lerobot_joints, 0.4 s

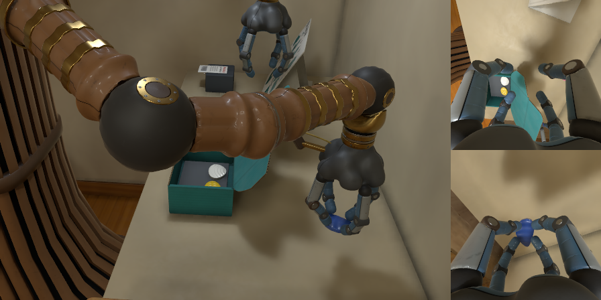R joints 47 71 -95 89 71 -85 26, 727 -270 122, -1 -1 -100, 95 31 -1, 34, tips 0 -26 177, 30 0 178, 2 28 177, -32 -1 179. L joints 46 108 -109 122 96 -64 -58, 571 181 270, 0 0 -100, 63 78 -1, 79, tips 0 49 179, 50 0 179, 0 -49 179, -49 0 179. Torso joints 409. Base. Camera 505 -940 689, -2 85 -53, 100 5 3
{"right_j1.pos": 46.9, "right_j2.pos": 71.2, "right_j3.pos": -94.9, "right_j4.pos": 88.5, "right_j5.pos": 71.2, "right_j6.pos": -85.3, "right_j7.pos": 25.5, "right_grip.pos": 17, "right_thumb_x.pos": 0.0, "right_thumb_y.pos": -26.2, "right_thumb_z.pos": 177.1, "right_index_x.pos": 29.9, "right_index_y.pos": -0.2, "right_index_z.pos": 177.7, "right_middle_x.pos": 2.5, "right_middle_y.pos": 27.6, "right_middle_z.pos": 177.0, "right_ring_x.pos": -32.2, "right_ring_y.pos": -1.0, "right_ring_z.pos": 178.7, "left_j1.pos": 46.1, "left_j2.pos": 107.6, "left_j3.pos": -109.3, "left_j4.pos": 121.8, "left_j5.pos": 95.9, "left_j6.pos": -64.5, "left_j7.pos": -57.6, "left_grip.pos": 40, "left_thumb_x.pos": 0.0, "left_thumb_y.pos": 49.1, "left_thumb_z.pos": 179.1, "left_index_x.pos": 49.5, "left_index_y.pos": 0.3, "left_index_z.pos": 179.1, "left_middle_x.pos": 0.0, "left_middle_y.pos": -49.0, "left_middle_z.pos": 178.9, "left_ring_x.pos": -49.0, "left_ring_y.pos": -0.1, "left_ring_z.pos": 179.1, "t1.pos": 408.6, "forward.pos": 0.0, "left.pos": 0.0, "turn_left.pos": 0.0}

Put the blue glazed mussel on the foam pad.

{"right_j1.pos": 60.3, "right_j2.pos": 71.2, "right_j3.pos": -98.0, "right_j4.pos": 105.8, "right_j5.pos": 70.6, "right_j6.pos": -90.1, "right_j7.pos": 36.9, "right_grip.pos": 10, "right_thumb_x.pos": 0.0, "right_thumb_y.pos": -20.3, "right_thumb_z.pos": 174.2, "right_index_x.pos": 18.2, "right_index_y.pos": -0.3, "right_index_z.pos": 171.9, "right_middle_x.pos": -0.2, "right_middle_y.pos": 17.2, "right_middle_z.pos": 172.3, "right_ring_x.pos": -18.0, "right_ring_y.pos": 0.0, "right_ring_z.pos": 172.5, "left_j1.pos": 42.2, "left_j2.pos": 104.1, "left_j3.pos": -111.2, "left_j4.pos": 109.0, "left_j5.pos": 97.0, "left_j6.pos": -65.7, "left_j7.pos": -64.9, "left_grip.pos": 40, "left_thumb_x.pos": 0.0, "left_thumb_y.pos": 49.2, "left_thumb_z.pos": 179.1, "left_index_x.pos": 49.7, "left_index_y.pos": 0.3, "left_index_z.pos": 179.1, "left_middle_x.pos": 0.0, "left_middle_y.pos": -49.2, "left_middle_z.pos": 178.9, "left_ring_x.pos": -49.2, "left_ring_y.pos": -0.1, "left_ring_z.pos": 179.0, "t1.pos": 407.4, "forward.pos": 0.0, "left.pos": -0.1, "turn_left.pos": 0.0}
